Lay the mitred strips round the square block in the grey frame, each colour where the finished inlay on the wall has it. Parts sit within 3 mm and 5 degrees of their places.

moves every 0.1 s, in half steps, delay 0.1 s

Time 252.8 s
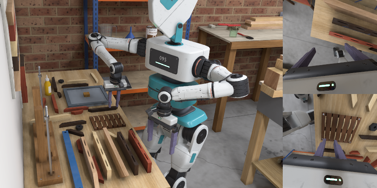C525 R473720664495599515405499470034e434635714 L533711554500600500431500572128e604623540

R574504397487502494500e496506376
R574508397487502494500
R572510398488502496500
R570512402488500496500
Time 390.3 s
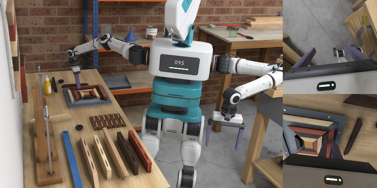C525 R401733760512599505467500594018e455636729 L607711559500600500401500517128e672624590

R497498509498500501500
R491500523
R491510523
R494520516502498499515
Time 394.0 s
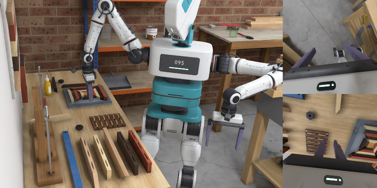C525 R436711668506600503466499594033e456574680 L607711559500600500401500517128e672624590

R550500389e492498443
R550500389497500502500e491502442
R552500390e487508447
R554500389497500502500e481516453
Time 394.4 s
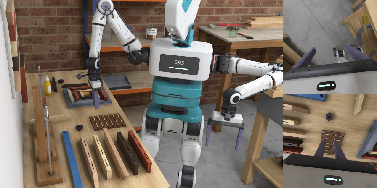C525 R449711641504600503466499594033e454574663 L607711559500600500401500517128e672624590

R554500389497500502500e473526458
R554500389e462536460
R554498389497500502500e456548457
R554498389e454558451
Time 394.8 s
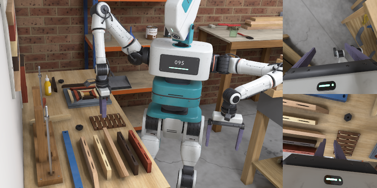C525 R460711621503600503466499594033e449579655 L607711559500600500401500517128e672624590

R555498390495502503500e462564441
R557498389e474564431
R556498392e489560424
R555498398496500500500e500552426
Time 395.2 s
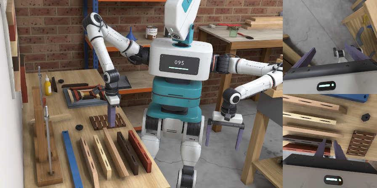C525 R474711598501600502466499594033e442592641 L607711559500600500401500517128e672624590

R543498420e507540441
R525498450e506526465
R510498475498502501500e502512484
hold
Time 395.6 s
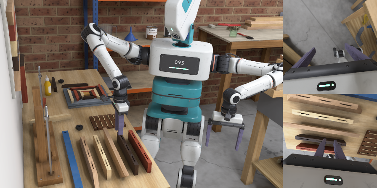C525 R484711581500600501466499594033e444600627 L607711559500600500401500517128e672624590

hold
hold
R499500498
hold
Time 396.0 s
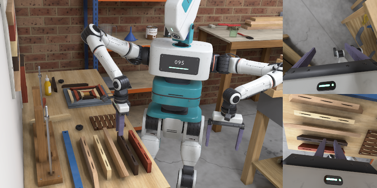C525 R484711580500600500467500594033e444601627 L607711559500600500401500517128e672624590

hold
R499500498
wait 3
B500500504
B500500515
B500500529
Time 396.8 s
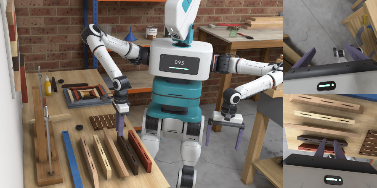C525 R484711579500600500466500594033e444601626 L607711559500600500401500516128e673624590

R502500499 B500500543
L503500501 B500500555
R502500499 B500500563
B500500569
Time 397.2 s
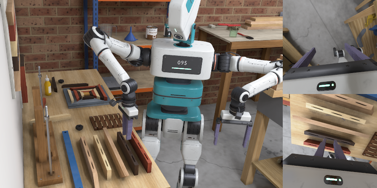C525 R495711570500600500455500589033e450601612 L620711565500600500400500504128e681624605

B500500571
B500500570
B500500566
B500500560
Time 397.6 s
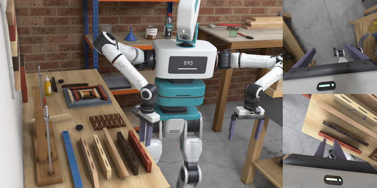C525 R518711558500600500437499578033e465601589 L641711580500600500401500483128e692624632

B500500550
B500500538
B500500523
B499500509
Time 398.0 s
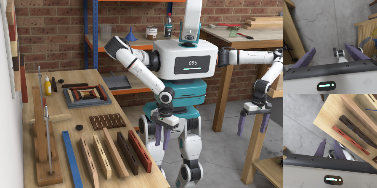C525 R536711553499600500425499567033e478601575 L654711594500600500405500468128e696624653

R497500499 L499500498 B493500501
B483500499
B470500500
L498498504 B458500500
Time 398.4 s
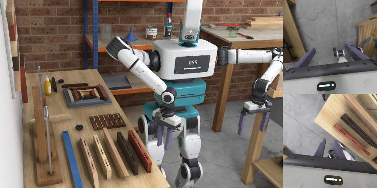C525 R536712557500600501424499565033e477601580 L653711599500600500406500466128e694624661

B449500500
B443500500
B439500500
B437500500
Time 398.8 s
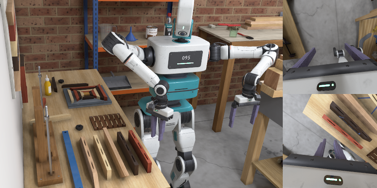C525 R528711579500600500424499565033e469601603 L645711621500600500406500466128e686624684

B438500500
B442500500
B448500499
B457500499
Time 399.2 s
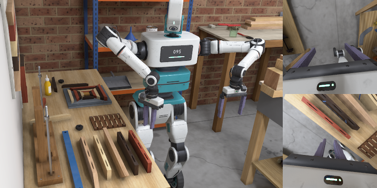C525 R520711601500600500424500565033e462601622 L637711644500600500406500466128e679624703

B467500500
B479500500
B491500500
B499500495
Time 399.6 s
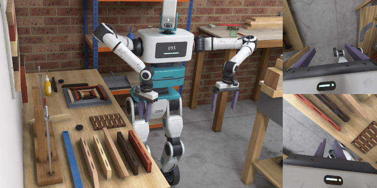C525 R514711617500600500425500566033e456601637 L631711659500600500406500466128e674624718

B502500486
B501500475
R497500502 B500500464
L499500498 B499500454
